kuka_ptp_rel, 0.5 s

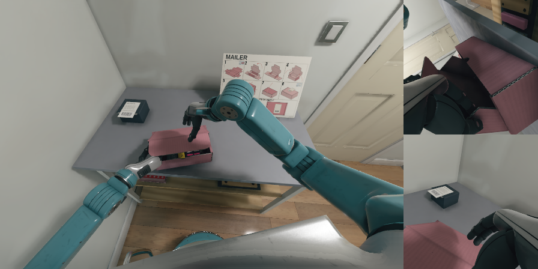R joints 44 21 -40 121 33 -92 64, 459 -33 201, -8 43 -90, 100 5 -7, 64, tips 15 7 125, 21 86 126, 4 86 125. L joints 3 34 -33 120 7 -19 -62, 471 112 116, 97 2 -24, -2 100 -1, 0, tips 16 -40 123, 20 -52 124, 4 -54 125. Torso joints 331. Base. Camera 134 -15 581, 61 -12 -78, -19 -98 0

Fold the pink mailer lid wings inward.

R: PTP_REL {A1 -3.96, A2 -1.94, A3 -1.09, A4 -1.85, A5 -3.62, A6 3.23, A7 3.68}
R: GRIP(63.9)
